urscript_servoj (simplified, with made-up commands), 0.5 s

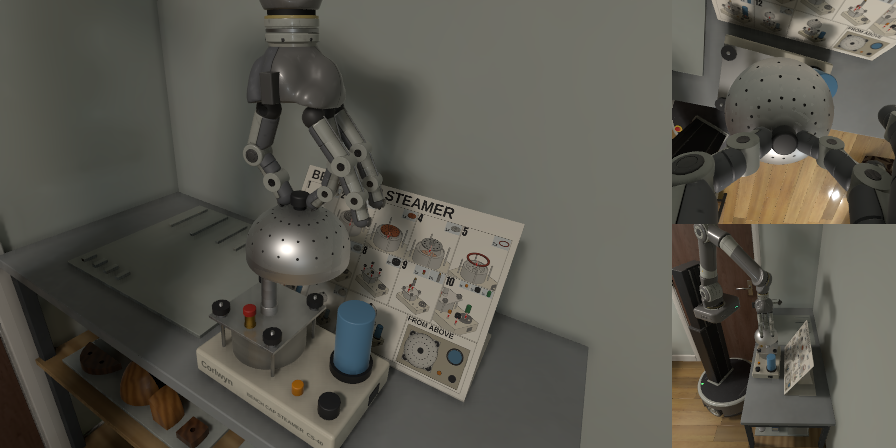R joints 14 10 7 114 -22 63 33, 521 -81 1135, 5 -6 -100, 58 -81 7, 18, tips 0 -22 175, 30 95 176, 0 20 177, -30 95 176. Torso joints 833. Base. Camera 282 -511 1342, 51 73 -45, 84 -54 7
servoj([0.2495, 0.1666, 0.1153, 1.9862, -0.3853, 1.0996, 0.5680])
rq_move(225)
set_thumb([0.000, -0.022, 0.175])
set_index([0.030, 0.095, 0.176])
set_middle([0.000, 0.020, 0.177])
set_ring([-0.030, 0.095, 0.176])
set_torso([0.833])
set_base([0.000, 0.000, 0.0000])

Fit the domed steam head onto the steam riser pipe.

servoj([0.1820, 0.1327, 0.1530, 2.0748, -0.3735, 1.0510, 0.6930])
rq_move(249)
set_thumb([0.000, 0.008, 0.160])
set_middle([0.000, -0.024, 0.152])
set_ring([-0.030, 0.094, 0.176])
set_base([0.000, 0.000, 0.0004])
